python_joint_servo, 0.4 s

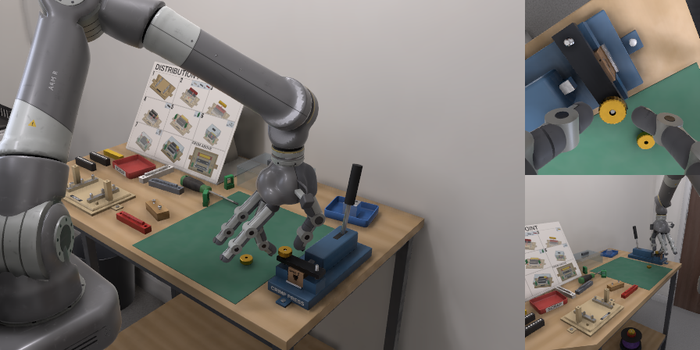R joints -42 37 -79 118 22 72 133, 480 -157 93, 0 0 -100, -87 50 0, 35, tips 0 -30 176, 30 125 157, 0 28 178, -30 124 157. Torso joints 662. Camera -176 -710 637, 66 62 -42, 68 -73 0
arm.servo_j([-0.730, 0.638, -1.372, 2.055, 0.379, 1.265, 2.316])
arm.gripper.move(0.035)
arm.move_thumb(0.000, -0.030, 0.176)
arm.move_index(0.030, 0.125, 0.157)
arm.move_middle(0.000, 0.028, 0.178)
arm.move_ring(-0.030, 0.124, 0.157)
torso.move(0.662)

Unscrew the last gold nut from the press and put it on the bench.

arm.servo_j([-0.723, 0.649, -1.354, 2.069, 0.405, 1.234, 2.330])
arm.move_ring(-0.030, 0.124, 0.158)
torso.move(0.663)
